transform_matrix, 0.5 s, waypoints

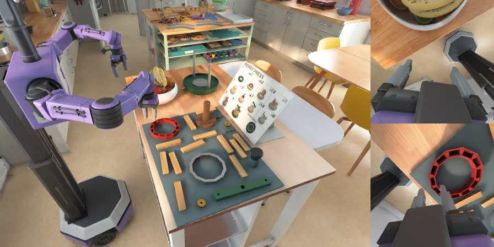R 475 -209 998, 0 0 -100, 83 -55 0, 38. L 442 215 1081, 0 0 -100, -74 -67 0, 94. Base. Camera 242 -1081 1674, 35 69 -64, 89 -46 -1
right matrix: 0.554 0.832 -0.005 0.475 0.832 -0.554 0.000 -0.209 -0.003 -0.004 -1.000 0.998; gripper: 0.038
left matrix: 0.670 -0.742 -0.001 0.442 -0.742 -0.670 0.004 0.215 -0.004 -0.002 -1.000 1.081; gripper: 0.094
base: 0.000 0.000 0.000

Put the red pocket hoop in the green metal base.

right matrix: 0.551 0.835 0.001 0.476 0.835 -0.551 0.001 -0.210 0.001 0.001 -1.000 0.930
left matrix: 0.670 -0.742 -0.001 0.441 -0.742 -0.670 0.004 0.215 -0.004 -0.002 -1.000 1.081
